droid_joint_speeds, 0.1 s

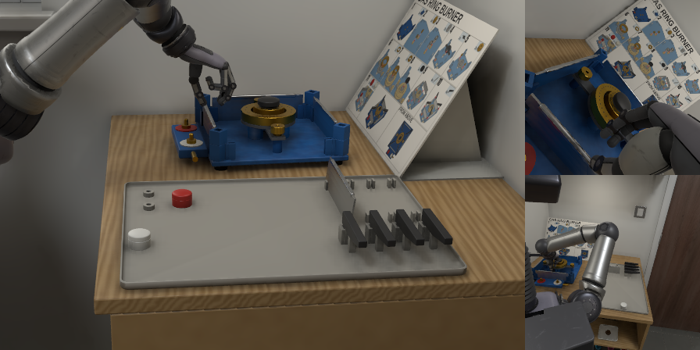R joints 145 33 47 120 -97 -69 103, 487 -97 100, 7 -2 -100, 91 -41 7, 20, tips 12 23 104, 20 56 105, 5 56 105, -8 34 55. Torso joints 668. Base. Camera -393 -1390 549, 57 74 -36, 79 -61 2

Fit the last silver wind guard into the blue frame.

[0.18, 0.57, -0.30, 0.07, -0.19, 0.02, -0.42, 0.75, 0.000, 0.000, 0.000, 0.000, 0.000, 0.000, 0.000, 0.000, 0.000, 0.000, 0.000, 0.000, 0.001, 0.000, 0.000, 0.00]
